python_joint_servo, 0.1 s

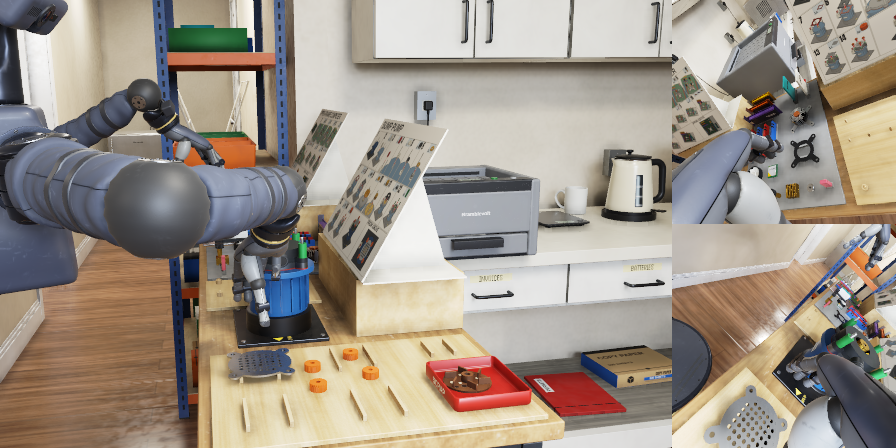R joints 102 85 -109 130 112 -56 -45, 350 -241 112, 0 0 -100, 15 99 0, 96, tips 15 -14 122, 22 112 122, 4 111 125, -13 107 120, -22 39 59. L joints 66 71 -41 126 70 -91 47, 471 305 240, 0 0 -100, -100 0 0, 96, tips 15 12 123, 21 -106 124, 4 -106 125, -13 -107 122, -28 -104 102. Torso joints 636. Base. Camera -62 -1149 446, 52 83 -20, 85 -53 -1
right.servo_j([1.780, 1.485, -1.896, 2.275, 1.955, -0.970, -0.792])
right.gripper.move(0.096)
right.move_thumb(0.015, -0.014, 0.122)
right.move_index(0.022, 0.112, 0.122)
right.move_middle(0.004, 0.111, 0.125)
right.move_ring(-0.013, 0.107, 0.120)
right.move_little(-0.022, 0.039, 0.059)
left.servo_j([1.149, 1.242, -0.723, 2.197, 1.226, -1.586, 0.816])
left.gripper.move(0.096)
left.move_thumb(0.015, 0.012, 0.123)
left.move_index(0.021, -0.106, 0.124)
left.move_middle(0.004, -0.106, 0.125)
left.move_ring(-0.013, -0.107, 0.122)
left.move_little(-0.028, -0.104, 0.102)
torso.move(0.636)
base.move(0.000, 0.000, 0.000)

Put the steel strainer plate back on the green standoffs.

right.servo_j([1.674, 1.520, -1.959, 2.307, 1.756, -0.798, -0.643])
right.move_index(0.022, 0.112, 0.121)
right.move_ring(-0.013, 0.111, 0.120)
left.servo_j([1.148, 1.242, -0.724, 2.196, 1.225, -1.584, 0.815])
